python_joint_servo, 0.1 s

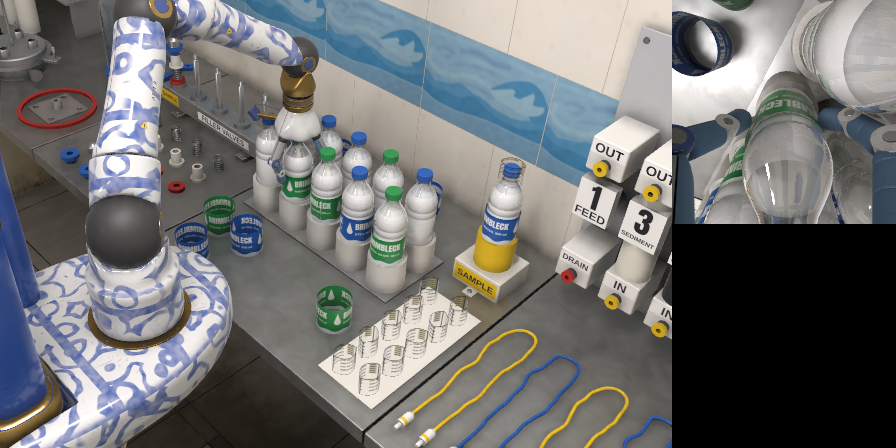R joints -52 47 -49 95 41 59 -13, 524 152 138, -1 0 -100, 100 1 -1, 64, tips 0 -39 146, 35 20 146, -35 20 146. Torso joints 582. Base. Camera -341 -814 1027, 56 55 -62, 72 -69 4
arm.servo_j([-0.900, 0.813, -0.862, 1.661, 0.708, 1.026, -0.219])
arm.gripper.move(0.064)
arm.move_thumb(0.000, -0.039, 0.146)
arm.move_index(0.035, 0.020, 0.146)
arm.move_middle(-0.035, 0.020, 0.146)
torso.move(0.582)
base.move(0.000, 0.000, 0.000)

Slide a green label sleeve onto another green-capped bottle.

arm.servo_j([-0.901, 0.807, -0.866, 1.659, 0.703, 1.032, -0.217])
arm.gripper.move(0.063)
arm.move_index(0.036, 0.020, 0.147)
